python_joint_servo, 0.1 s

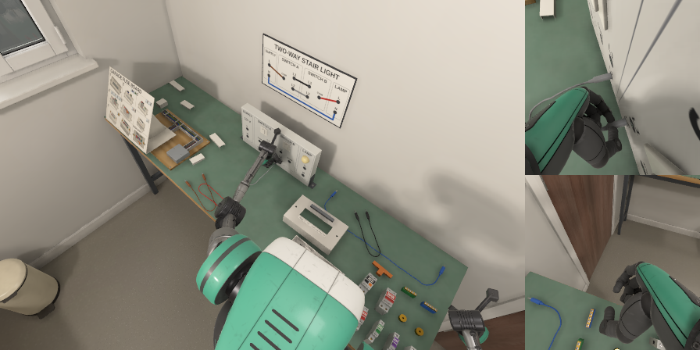R joints 66 88 -61 125 57 -87 140, 458 -396 174, 47 24 -85, 1 -96 -26, 14, tips 18 26 107, 17 67 108, 6 43 74, -10 40 66, -22 39 60. L joints 46 39 -8 59 30 -80 94, 618 502 51, 46 -43 -78, 4 -86 50, 0, tips 17 -35 106, 19 -55 109, 6 -46 62, -10 -43 56, -22 -42 51. Torso joints 291. Base. Camera -102 -24 1146, 45 39 -80, 68 -74 2
right.servo_j([1.155, 1.534, -1.073, 2.178, 0.987, -1.512, 2.438])
right.gripper.move(0.014)
right.move_thumb(0.018, 0.026, 0.107)
right.move_index(0.017, 0.067, 0.108)
right.move_middle(0.006, 0.043, 0.074)
right.move_ring(-0.010, 0.040, 0.066)
right.move_little(-0.022, 0.039, 0.060)
left.servo_j([0.797, 0.678, -0.147, 1.033, 0.517, -1.391, 1.638])
left.gripper.move(0.000)
left.move_thumb(0.017, -0.035, 0.106)
left.move_index(0.019, -0.055, 0.109)
left.move_middle(0.006, -0.046, 0.062)
left.move_ring(-0.010, -0.043, 0.056)
left.move_little(-0.022, -0.042, 0.051)
torso.move(0.291)
base.move(0.000, 0.000, 0.000)

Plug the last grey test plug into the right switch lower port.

right.move_ring(-0.010, 0.040, 0.065)
right.move_little(-0.021, 0.039, 0.060)
left.servo_j([0.793, 0.680, -0.145, 1.037, 0.517, -1.391, 1.640])
left.move_thumb(0.017, -0.035, 0.105)
left.move_index(0.019, -0.055, 0.108)
left.move_ring(-0.009, -0.044, 0.056)
